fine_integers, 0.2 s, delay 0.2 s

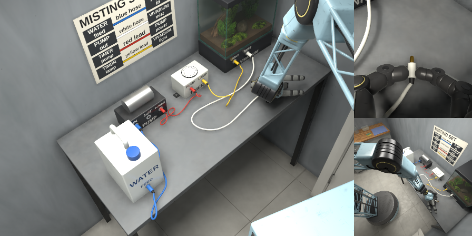R 848 -277 10, 56 -49 -67, -56 -82 13, 9, tips 0 -19 158, 30 125 157, 0 13 160, -30 125 157. Camera -18 392 1106, 61 -17 -78, -36 -93 -8
84765,-27696,1012,24955,-6945,10355,898,0,-1891,15809,3034,12475,15693,0,1336,16011,-3034,12481,15660

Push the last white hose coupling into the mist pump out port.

84781,-27694,991,24951,-6936,10354,0,0,-819,15169,3034,11788,16273,0,-418,14929,-3034,11770,16273
